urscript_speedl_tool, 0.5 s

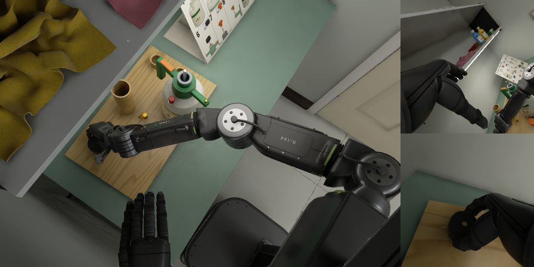R -230 996 252, -27 94 -20, -60 0 80, 47, tips 12 8 104, 20 68 105, 5 67 105, -9 34 51, -18 33 46. L -17 503 0, -3 82 57, 5 57 -82, 81, tips 13 10 103, 18 -89 104, 3 -90 105, -11 -90 102, -24 -88 86. Base. Camera 1039, 9 96 28, 100 -9 0

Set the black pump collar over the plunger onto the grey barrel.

speedl(in_tool([-0.038, -0.025, -0.249, 0.12, 0.01, -0.34]), a=5) # right
rq_move(153) # right
set_thumb([0.000, 0.000, 0.000]) # right
set_index([0.000, 0.000, 0.000]) # right
set_middle([0.000, 0.000, 0.000]) # right
set_ring([0.000, 0.001, -0.005]) # right
set_little([-0.001, 0.003, -0.007]) # right
speedl(in_tool([0.000, 0.000, 0.000, 0.00, 0.00, 0.00]), a=5) # left
rq_move(0) # left
set_thumb([0.000, 0.000, 0.000]) # left
set_index([0.000, 0.000, 0.000]) # left
set_middle([0.000, 0.000, 0.000]) # left
set_ring([0.000, 0.000, 0.000]) # left
set_little([0.000, 0.000, 0.000]) # left
set_base([0.000, 0.000, 0.000])
